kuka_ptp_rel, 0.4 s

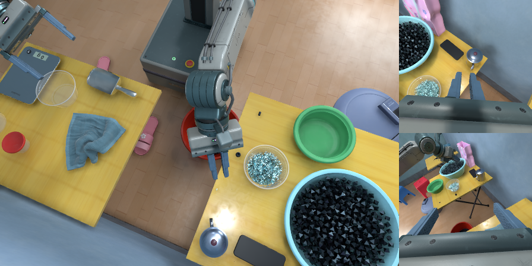R joints 26 0 79 59 -86 126, 667 -59 386, 20 85 -48, 90 -35 -25, 110. L joints 31 8 66 -14 -62 -147, 771 397 294, 54 35 -76, 54 -84 0, 15. Torso joints 830. Camera 883 411 919, -28 -14 -95, -36 93 -3

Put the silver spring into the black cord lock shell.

R: PTP_REL {A1 -0.15, A2 -0.04, A3 -0.51, A4 0.01, A5 0.36, A6 -0.58}
L: PTP_REL {A1 -0.05, A2 -0.03, A3 -0.64, A4 -0.13, A5 0.70, A6 0.22}
SET_torso({t1 -34.9})
